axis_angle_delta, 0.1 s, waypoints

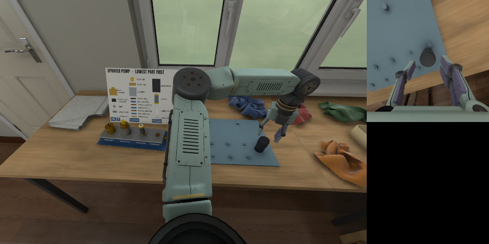R 721 -249 851, 0 0 -100, -21 -98 0, 58. Base. Camera 236 18 1321, 70 16 -69, 22 -98 0

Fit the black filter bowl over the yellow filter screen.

position: 0.0 0.0 -1.6; rotation: -0.49 0.17 -0.86 0.9
base: 0.0 0.0 0.0
